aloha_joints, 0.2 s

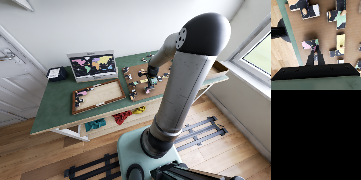R joints 37 17 21 125 -10 39 -95, 415 -125 51, 0 0 -100, 100 -7 0, 11. Torso joints 469. Base. Camera 3 128 631, 57 -18 -80, -30 -95 0
[0.647, 0.302, 0.369, 2.188, -0.176, 0.680, -1.658, 0.10, 0.469, 0.000, 0.000, 0.000]

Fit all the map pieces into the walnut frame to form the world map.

[0.624, 0.251, 0.367, 2.175, -0.137, 0.738, -1.565, 0.00, 0.469, 0.000, 0.000, 0.000]
